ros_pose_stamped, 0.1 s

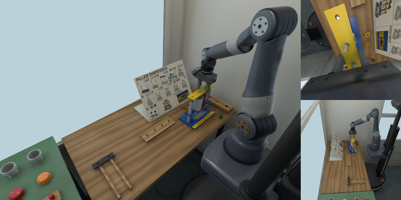R 397 -135 211, 0 0 -100, 100 2 0, 43. Base. Camera -39 610 778, 62 -49 -62, -64 -77 -3
pose: {position: {x: 0.3974, y: -0.1352, z: 0.2105}, orientation: {x: -0.698, y: -0.716, z: 0.000, w: 0.001}}
gripper: {position: 0.0429}
base: {forward: 0.0000, left: 0.0000, turn_left: 0.000}

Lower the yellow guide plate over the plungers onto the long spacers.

pose: {position: {x: 0.3968, y: -0.1350, z: 0.1912}, orientation: {x: -0.698, y: -0.716, z: 0.000, w: 0.001}}
gripper: {position: 0.0331}
base: {forward: 0.0000, left: 0.0002, turn_left: 0.000}
